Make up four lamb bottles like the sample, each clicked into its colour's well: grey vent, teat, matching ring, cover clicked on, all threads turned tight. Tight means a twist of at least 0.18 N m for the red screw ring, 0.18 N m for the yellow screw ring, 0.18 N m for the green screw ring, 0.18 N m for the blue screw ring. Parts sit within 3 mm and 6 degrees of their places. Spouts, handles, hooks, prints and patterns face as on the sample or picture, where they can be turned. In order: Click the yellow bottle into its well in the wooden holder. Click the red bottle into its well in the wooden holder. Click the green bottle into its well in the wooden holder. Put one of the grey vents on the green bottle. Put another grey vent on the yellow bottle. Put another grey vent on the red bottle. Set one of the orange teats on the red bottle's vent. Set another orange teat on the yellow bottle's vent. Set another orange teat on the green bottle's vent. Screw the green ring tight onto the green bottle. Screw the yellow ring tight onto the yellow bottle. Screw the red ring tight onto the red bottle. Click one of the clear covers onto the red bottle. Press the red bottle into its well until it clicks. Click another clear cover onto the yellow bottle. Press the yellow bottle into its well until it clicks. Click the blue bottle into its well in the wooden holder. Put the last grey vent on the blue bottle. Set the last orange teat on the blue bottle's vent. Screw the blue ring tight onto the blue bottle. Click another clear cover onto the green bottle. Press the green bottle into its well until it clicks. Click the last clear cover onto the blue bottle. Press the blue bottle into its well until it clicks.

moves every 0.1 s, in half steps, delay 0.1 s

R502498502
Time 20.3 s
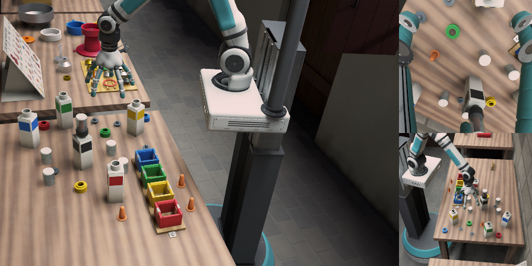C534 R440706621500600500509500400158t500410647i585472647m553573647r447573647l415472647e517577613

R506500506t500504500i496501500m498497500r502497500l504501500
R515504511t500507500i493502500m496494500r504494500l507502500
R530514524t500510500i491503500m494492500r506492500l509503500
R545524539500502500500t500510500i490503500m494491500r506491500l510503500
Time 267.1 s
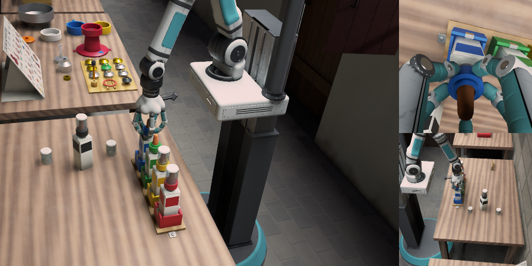C534 R482727582500600500438500421038t500474646i525492646m516522647r484523646l474492646e523575610

R502504502500602500500
R500504502500604500500
R500504502500604500500
R500504502500604500500
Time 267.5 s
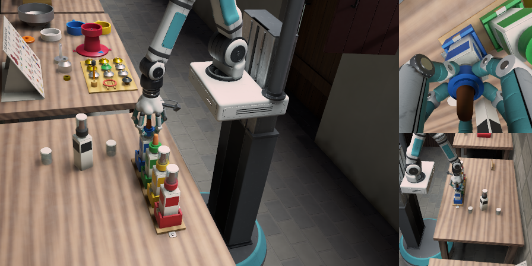C534 R482727582500600500403500478038t500474646i525492646m516522647r484523647l474492646e523575610

R500504502500604500500
R500504502500604500500
R500504502498604500500
R500504502498604500500
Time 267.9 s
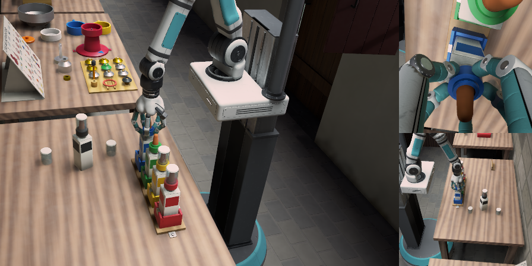C534 R482727581500600500415500553038t500474646i525492646m516522647r484523647l474492646e522575610

R500504502500604500500
R500504502500604500500
R500504502500604500500
R500504502500604500500
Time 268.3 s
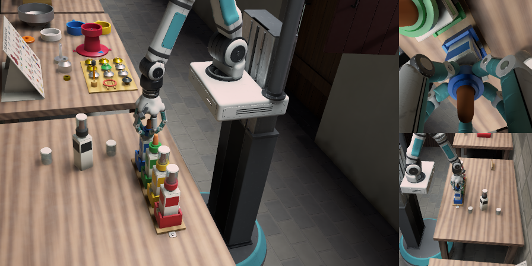C534 R482727581500600500477500597038t500474646i525493646m516522647r484523647l474492646e522575610

R499504504500604500500
R499504504500602500500
R499504504500592500500
R499504504498576500500
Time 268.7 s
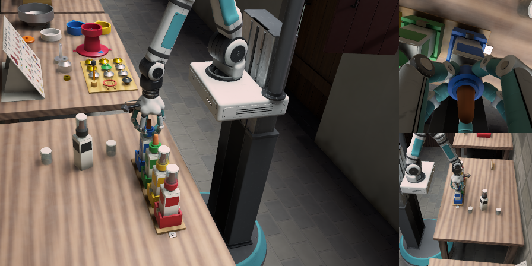C534 R482727581500600500549500587038t500474646i525493646m516522647r484523647l474492646e522575610

R499504504498548500500
R500504502500520500500
hold
hold
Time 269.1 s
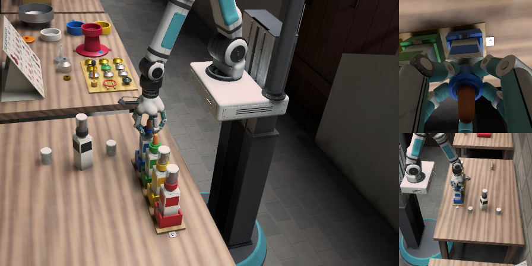C534 R482727582500600500566500575038t500475646i525493646m516522647r484523647l474492646e522575610

R500506502500502500500t499513494i483507491m485483489r513483490l518507491
R500506502500504500500t500506498i492503497m493492496r506492497l509503497
R500506502500504500500t500499500i500500501m500500501r500500501l500500501
R500508502i501500500m500501500r500501500l499500500
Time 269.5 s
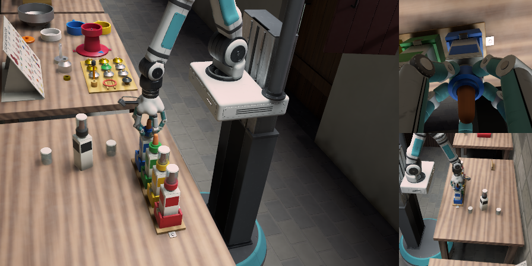C534 R482727581500600500568500573040t500473647i526492646m517523648r483524647l473492647e522575609

R502510502500496500500t500499500
R502508502500488500500t500499500i501500499m500500499r500500499l499500499
R500502502500468500500t500498499i501499499m501501499r499501499l499499499
R500500502498444500500t500494500i505498500m503504500r497504500l495498500
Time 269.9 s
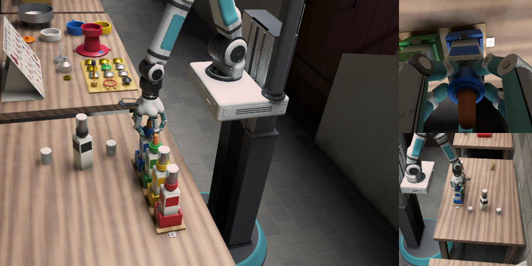C534 R482728581500600500559500581043t500472647i527492646m517525647r482525647l472492646e521576609

R502500502498420500500i506497501m503504500r497504500l495498500
R502498502500404500500i504498501m502502500r499502500l497499501
R502496502500398500500t500499500i501499501l499499500
R502496502500396500500r501499500
